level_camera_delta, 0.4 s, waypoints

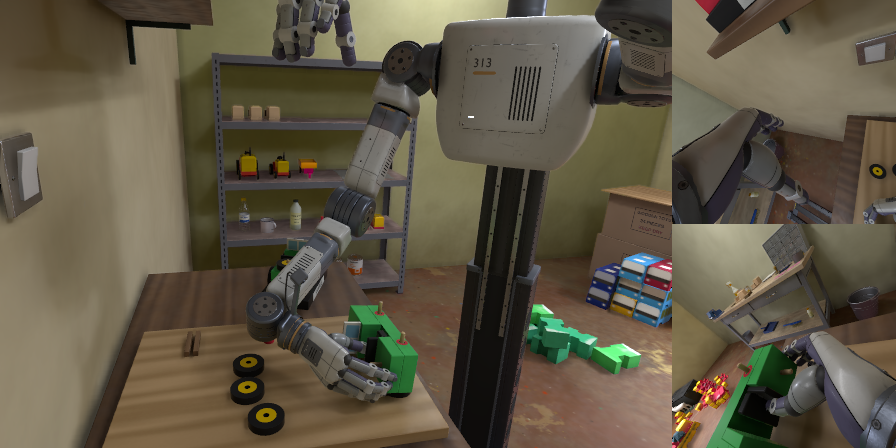R 90 466 679, 91 34 24, 25 3 -97, 70, tips 13 7 125, 20 91 128, 3 92 126, -12 90 122, -28 91 109. L -18 -35 505, 0 100 0, 55 0 84, 96, tips 15 12 123, 21 -106 124, 4 -106 125, -13 -107 122, -28 -104 102. Base. Camera 1351, 1 30 96, 100 -3 0

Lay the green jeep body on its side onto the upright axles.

R497508497506500494484t506534496i500486501m500480498r500501500l500502500 L501500500 B500500500
